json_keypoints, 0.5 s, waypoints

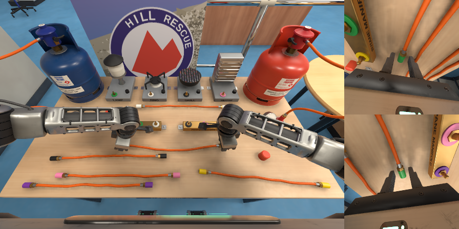R 361 -214 764, 0 -17 -99, 100 2 0, 36. L 361 211 765, 1 37 -93, -100 2 0, 36. Base. Head 0 54. Camera 113 0 1324, 58 0 -81, 0 -100 0
{"right": {"points": [360.2, -193.2, 882.3, 332.6, -214.0, 764.0, 388.7, -213.1, 764.1]}, "left": {"points": [360.2, 166.8, 876.2, 333.3, 211.3, 764.5, 389.4, 210.2, 764.6]}, "base": [0.0, 0.0, 0.000], "head": [0.001, 0.949]}

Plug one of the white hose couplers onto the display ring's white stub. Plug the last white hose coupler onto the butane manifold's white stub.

{"right": {"points": [441.5, -177.1, 954.4, 414.6, -222.0, 842.8, 470.7, -220.5, 842.9]}, "left": {"points": [439.2, 143.5, 953.3, 413.2, 194.7, 844.2, 469.3, 193.1, 844.5]}, "base": [0.1, 0.0, 0.000]}
